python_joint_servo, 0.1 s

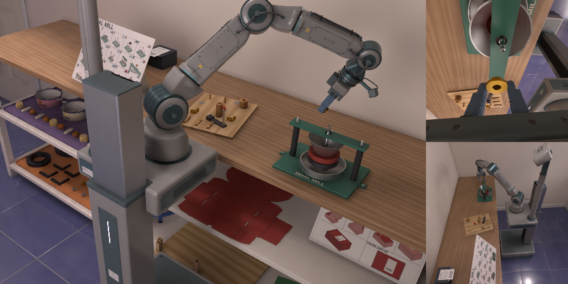R joints 27 44 -39 75 33 98 13, 434 -354 234, -8 46 -89, -99 -16 1, 32. Torso joints 591. Base. Camera -876 -844 929, 69 49 -53, 60 -80 4
arm.servo_j([0.468, 0.760, -0.681, 1.311, 0.584, 1.704, 0.230])
arm.gripper.move(0.032)
torso.move(0.591)
base.move(0.000, 0.000, 0.000)

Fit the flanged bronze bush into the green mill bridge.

arm.servo_j([0.528, 0.830, -0.698, 1.224, 0.604, 1.739, 0.185])
arm.gripper.move(0.000)
